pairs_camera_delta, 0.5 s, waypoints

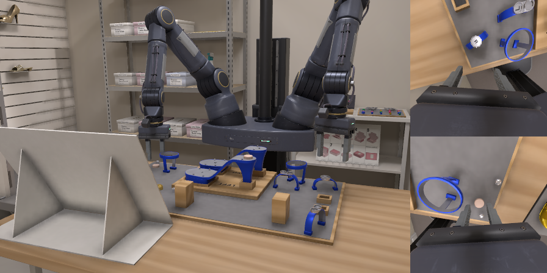R -185 76 1388, 2 98 22, -99 -1 11, 37. L 399 57 1159, 2 98 22, -69 -15 71, 74. Base. Camera 1199, -2 -98 -22

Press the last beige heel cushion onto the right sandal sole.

R: position x=-2 y=+23 z=+6 rotation rx=-0.4 ry=+0.0 rz=-0.2 | L: position x=+0 y=+0 z=+0 grip=-1 | base forward=+0 left=+0 turn_left=+0.0
